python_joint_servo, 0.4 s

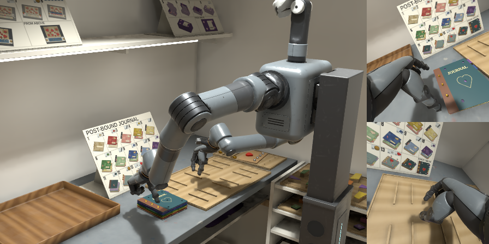R joints 14 23 -62 107 -15 -90 105, 457 -31 87, 9 16 -98, 83 -56 -1, 18, tips 17 20 124, 25 66 125, 6 44 74, -13 40 66. L joints 30 88 -82 107 -18 -9 124, 467 302 85, -2 -28 -96, -100 3 1, 65, tips 17 9 123, 29 -101 125, 6 -44 75, -13 -40 66. Torso joints 777. Base. Camera -516 1480 806, 55 -79 -27, -82 -58 3
right.servo_j([0.239, 0.400, -1.087, 1.866, -0.263, -1.570, 1.825])
right.gripper.move(0.018)
right.move_thumb(0.017, 0.020, 0.124)
right.move_index(0.025, 0.066, 0.125)
right.move_middle(0.006, 0.044, 0.074)
right.move_ring(-0.013, 0.040, 0.066)
left.servo_j([0.518, 1.534, -1.438, 1.873, -0.321, -0.159, 2.163])
left.gripper.move(0.065)
left.move_thumb(0.017, 0.009, 0.123)
left.move_index(0.029, -0.101, 0.125)
left.move_middle(0.006, -0.044, 0.075)
left.move_ring(-0.013, -0.040, 0.066)
torso.move(0.777)
base.move(0.000, 0.000, 0.000)

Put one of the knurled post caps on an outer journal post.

right.servo_j([0.165, 0.505, -0.918, 1.907, -0.212, -1.620, 1.847])
right.gripper.move(0.013)
right.move_thumb(0.017, 0.026, 0.124)
left.servo_j([0.516, 1.533, -1.436, 1.871, -0.323, -0.158, 2.164])
